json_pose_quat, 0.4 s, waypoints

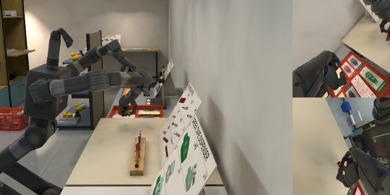R 473 -83 61, 3 31 -95, -94 -32 -14, 4, tips 18 33 106, 19 60 108, 7 45 63, -10 42 56, -22 41 51. L 458 221 204, 0 0 -100, -96 26 0, 10, tips 17 -29 106, 18 -65 108, 6 -43 74, -10 -40 66, -21 -39 60. Base. Camera 643 -1954 582, -4 97 -22, 100 4 -1
{"right": {"position": [0.473, -0.083, 0.061], "rotation": [0.138, -0.809, 0.566, 0.078], "gripper": 0.004, "thumb": [0.018, 0.033, 0.106], "index": [0.019, 0.060, 0.108], "middle": [0.007, 0.045, 0.063], "ring": [-0.010, 0.042, 0.056], "little": [-0.022, 0.041, 0.051]}, "left": {"position": [0.458, 0.221, 0.204], "rotation": [0.001, 0.607, -0.795, 0.000], "gripper": 0.010, "thumb": [0.017, -0.029, 0.106], "index": [0.018, -0.065, 0.108], "middle": [0.006, -0.043, 0.074], "ring": [-0.010, -0.040, 0.066], "little": [-0.021, -0.039, 0.060]}, "base": [0.000, 0.000, 0.000]}

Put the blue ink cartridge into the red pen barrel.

{"right": {"position": [0.472, -0.084, 0.061], "rotation": [0.155, -0.968, 0.196, 0.016], "gripper": 0.000, "thumb": [0.018, 0.041, 0.103], "index": [0.020, 0.052, 0.104], "middle": [0.007, 0.045, 0.062], "ring": [-0.010, 0.043, 0.056], "little": [-0.021, 0.041, 0.051]}, "left": {"position": [0.458, 0.221, 0.203], "index": [0.017, -0.065, 0.108], "little": [-0.021, -0.038, 0.060]}}
